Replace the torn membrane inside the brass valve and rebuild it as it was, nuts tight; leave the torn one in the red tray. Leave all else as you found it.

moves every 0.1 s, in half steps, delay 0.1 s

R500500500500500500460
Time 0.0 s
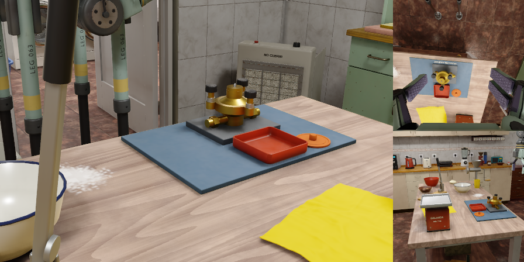C521 R522523522500600500575500566120e512504601

R503510494500502500460
R505524486500508500460
R510542468500512500460
R514554451500516500460
R518564435500518500460
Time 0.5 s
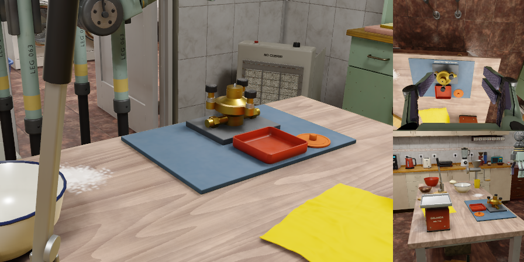C521 R523529518500600500579500561095e514507600

R520570430500518500460
R522574428499518499460e530530449
R520576432499518499461e523524456
R517570445499516499500e510502471
R512566463500516500500e506504484
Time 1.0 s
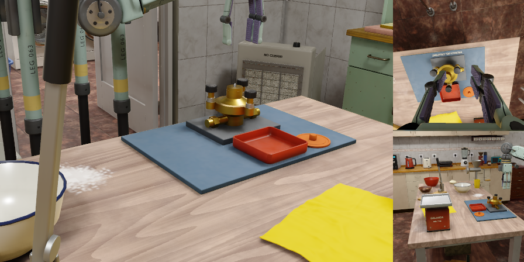C521 R528547500500600501588500547049e523514587

R509556481499516499500e507516495
R504546493497514500500
R501528499497510500500
R499512501
hold
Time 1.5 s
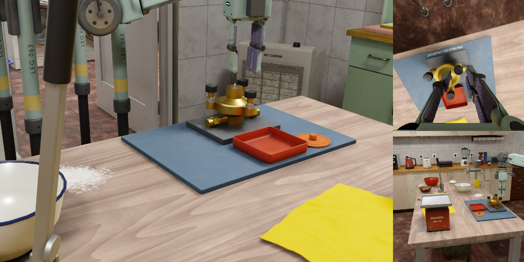C521 R530559497500600500593500537033e524518585

hold
R500500500
R501508499
R500518497
R499526499
R500528500
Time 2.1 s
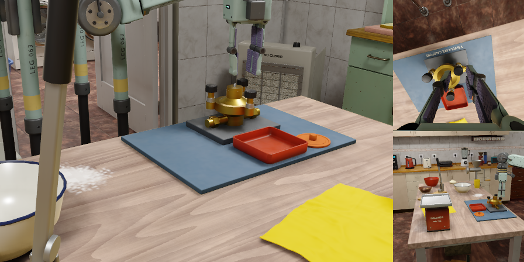C521 R530561497500600500593500537033e525519585

R501522501
R500514500500500500481
R500506500
R500504500500496500500
R500502500500476500500
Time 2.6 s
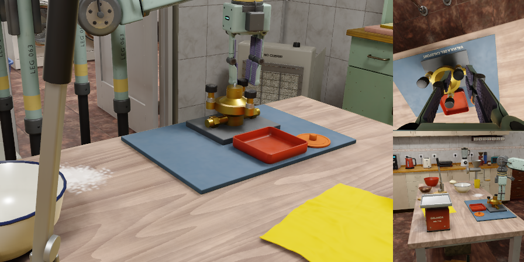C521 R530566497500600500593500537029e525521586

R500500500500454500500
R500500500500426500500
R500500500500408500500
R501500499500398500500
R501500499500398500500e486460501
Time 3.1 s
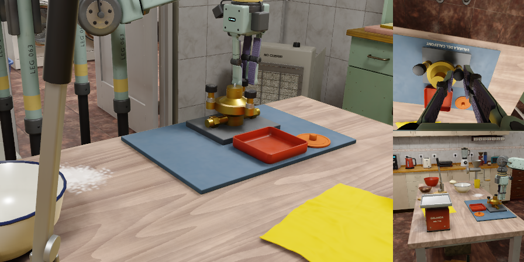C521 R529566497500600500565500576021e524517586

R500500500500394500500
R500500500500396500500e493480499
R500500500501396501500e500496497
R500500500501398501500e500498497
R500500500500398500500e501504499
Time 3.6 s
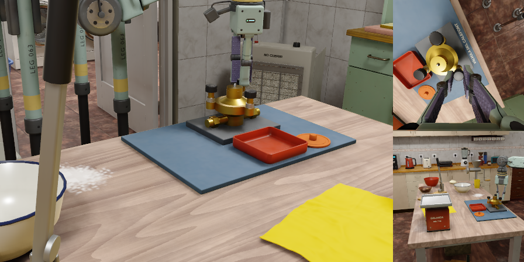C521 R530566497500600500479500598021e522511587

R500500500500396500500
R500500500501396501500e504508498
R500500500501396501500
R500500500500396500500e499496499
R500500500500400500500e503506500
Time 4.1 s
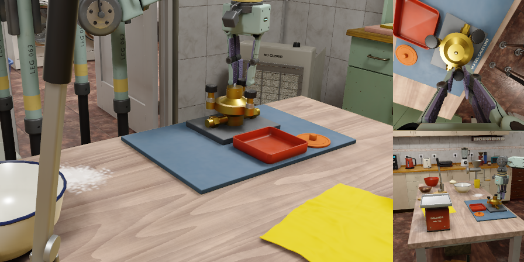C521 R530566497500600500409500542021e522511587

R500500500499416501500
R499500499499440501510
R499500499500486500507
R500500500500534500500
R500500500500576500500
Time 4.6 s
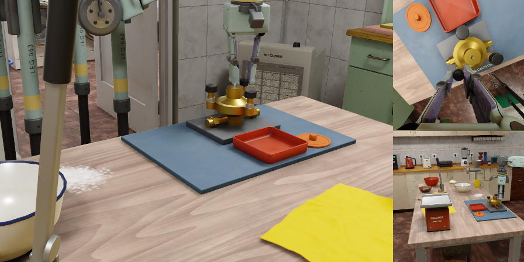C521 R529566497500600500401500484024e521510587

R500500500500598500500
R500500500500608500500
R500502500500608500500
R500500500500610500500
R500500500500610500500e505516494
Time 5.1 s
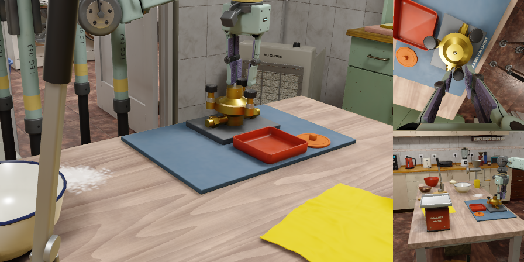C521 R530566497500600499421500561028e524518586

R501500499500612500500e500500497
R500500500500610500500
R500500500500608500500e499494499
R500500500500610500500e499492499
R500500500501610499500
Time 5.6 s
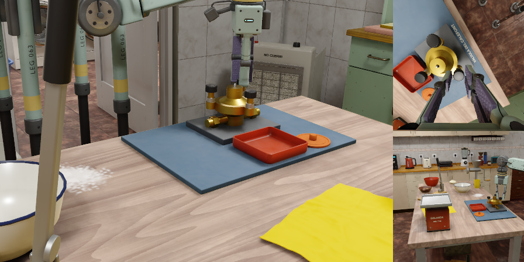C521 R530566497500600500507501600028e525521586

R500500500500612500500e500500500
R500502500500610500500e499496501
R500498500500604500500
R500500500500592500500
R500502500500564500489
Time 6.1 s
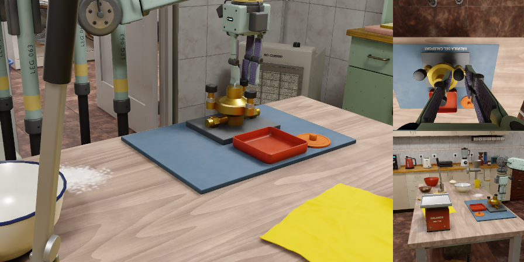C521 R530566497500600500581500559028e525521585

R500500500500514500500
R500500500500462500500
R500500500500418500500
R500500500500394500500
R500500500500386500500
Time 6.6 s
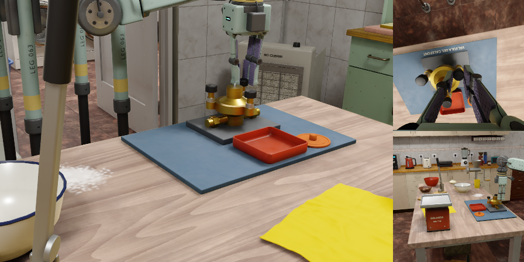C521 R530566497500600500590500544022e525522585

R500500500500382500500
R500500500500384500500e485456502
R500500500500384500500
R500500500500382500500e490474499
R499500499500384500500e497492497
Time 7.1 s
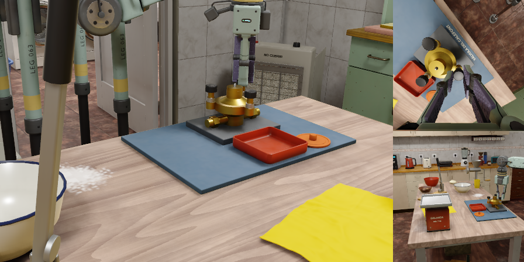C521 R530566497500600500498500600021e522512587

R499500499500384500500e503504497
R499500499500384500500e501502499
R499500499499382501500e499496499
R499500499499388501500e501504499
R499500499499404501500
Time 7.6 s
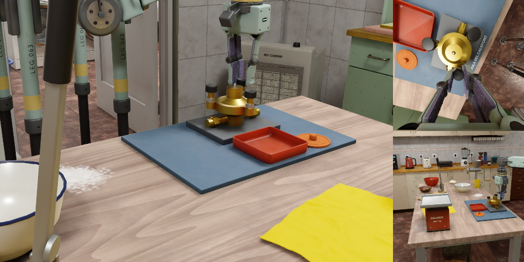C521 R530566497500600500413500549021e521510587

R500500497499428501500
R500500497500460500500
R500500497500484500500
hold
hold
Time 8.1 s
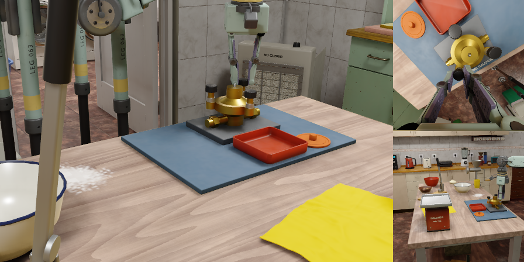C521 R530566497500600500400500497021e521508587

R500500497499526501510
R500500497499556501507
R500500497500586500500
R500500500500606500500
R500500500500616500500
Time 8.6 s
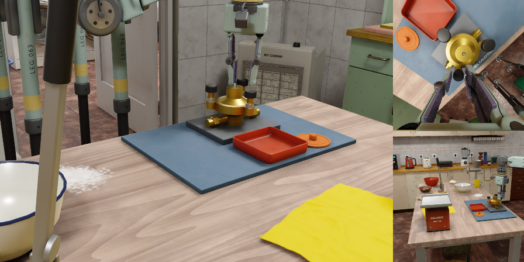C521 R530566496500600500405500530028e522512586

R500500500500616500500
R500500500500616500500
R500500500500616500500e503510500
R500500500500618500500e500500500
R500498500500616500500e501504499
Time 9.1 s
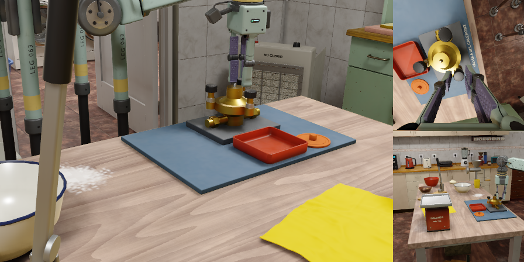C521 R530566496500600500478500598028e525520585

R500500500500618500500e500498500
R501500501500616500500
R500500500500618500500
R500502500500614500500e508528494
R500502500500596500500
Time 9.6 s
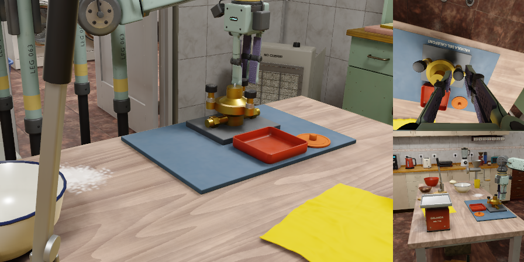C521 R530565497500600500573500568028e526523585

R500498500499568499489
R500498500500514500500
R500500500500462500500
R500500500500420500500
R500500500500396500500
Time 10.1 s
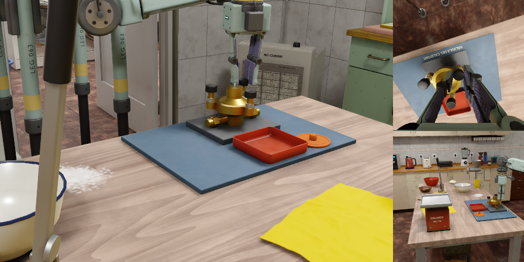C521 R530565497500600500592500538022e526525585

R500500500500384500500
R500500500500384500500
R500500500500386500500
R500500500500382500500e485456502
R500500500501382501500
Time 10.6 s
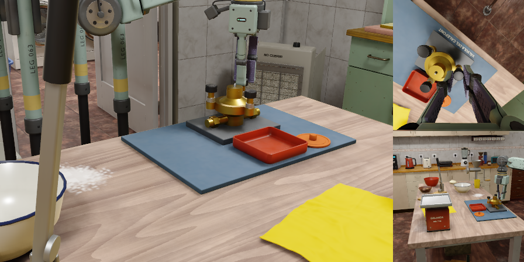C521 R530565497500600500520500598021e524517586

R500500500501382501500
R500500500500384500500e497492500
R500500500500384500500
R500500500500384500500e501504499
R499500499500388500500e500500500
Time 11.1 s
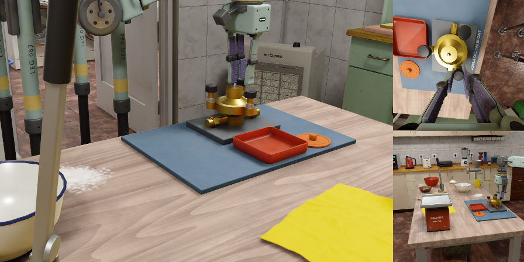C521 R530565497500600500425500566021e521510587

R499500499500402500500e504510498
R499500499500430500510e507514498
R500500500500484500507
R500500500500536500500
R500502500500580500500
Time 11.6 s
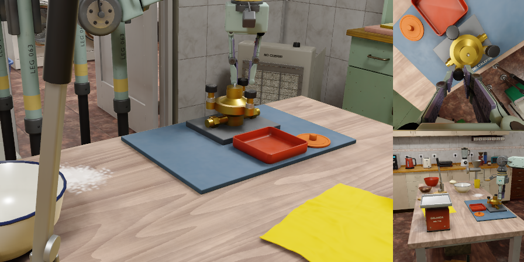C521 R530565497500600500400500505025e522513586

R500502497500606500500
R501500499500616500500
R500498500500616500500e508528497
R500500500500616500500e500502500
R500500500500618500500
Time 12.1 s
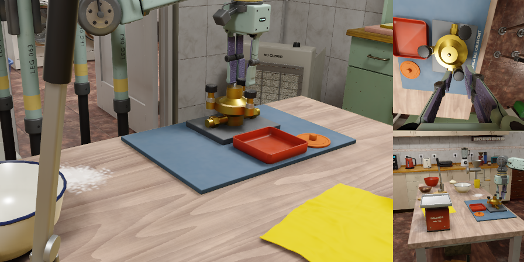C521 R530565497500600500432500573028e525521586

R500500500500620500500e500498500
R500502500500616500500e499496501
R500500500500616500500
R500500500500616500500e500500500
R500500500500616500500e499496501
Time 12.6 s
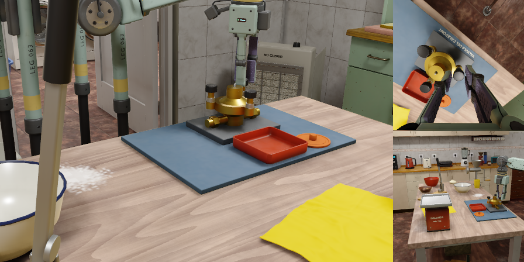C521 R530565497500600500539500592028e525521585

R499500501501612499500
R500500500500596500500
R500500500500568500489
R501500501500516500500
R500500500500464500500
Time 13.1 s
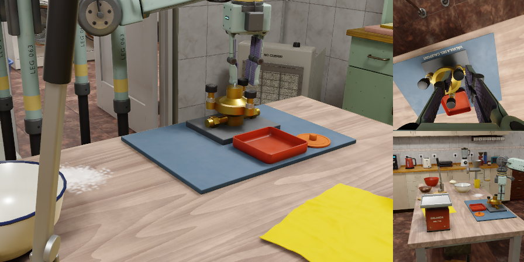C521 R530565497500600500596500529027e526524585

R501500499500420500500
R501500499500396500500
R500500500500384500500
R500500500500380500500
R500500500500382500500e485456505
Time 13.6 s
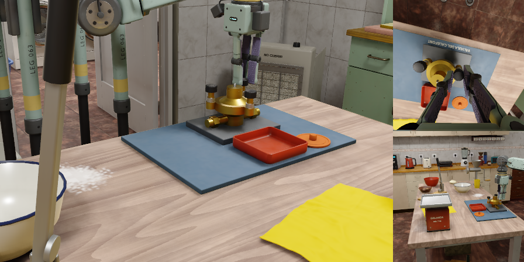C521 R530565497500600500557500582021e524519586

R500500500500380500500
R500500500500382500500e490474502
R500500500500384500500e497492500
R500500500500384500500e499496499
R500500500500382500500e500500497
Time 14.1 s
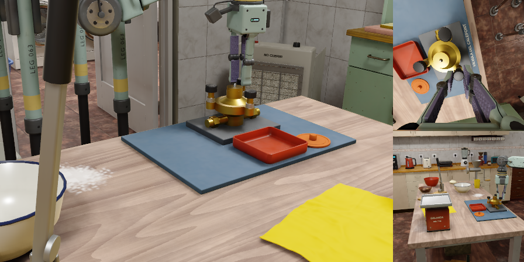C521 R530565497500600500458500591021e522511587

R500500500500384500500e500500497
R500500500500386500500e504508498
R500500500500406500500
R500500500500428500500
R500500500500460500500
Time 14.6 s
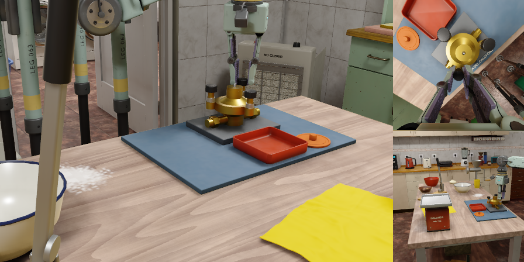C521 R530565497500600500402500522021e522511587

hold
R500500500500496500500
hold
hold
R500500500500526500510
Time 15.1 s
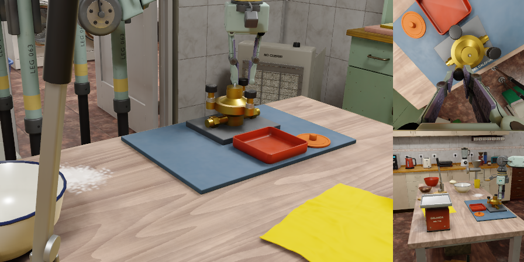C521 R530565497500600500400500497021e521509587

R500500500500556500507
R500500500500584500500
R499500499500606500500
R500500500500614500500
R500502500500616500500
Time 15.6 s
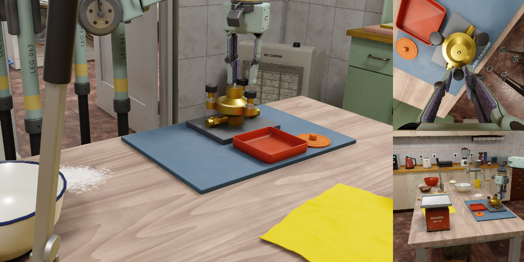C521 R530565497500600500413500549028e523515586

R501500499500616500500e510528492
R500500500500616500500e501504496
R500500500500618500500
R500500500500616500500e500498500
R501500499500618500500e499494499
